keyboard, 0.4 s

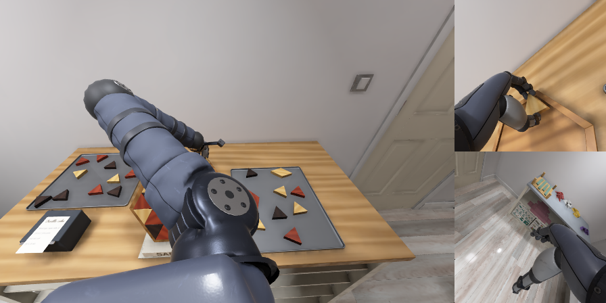R 577 183 -202, 0 100 0, 98 0 18, 96, tips 15 -12 123, 21 106 124, 4 106 125, -13 107 122, -28 104 102. L -112 547 655, 0 100 6, 1 6 -100, 36, tips 15 -21 124, 24 -71 125, 6 -72 125, -10 -42 56, -22 -41 51. Base. Head 80 37. Camera 604, 0 61 80, 100 0 0

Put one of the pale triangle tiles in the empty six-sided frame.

L> f6 x14
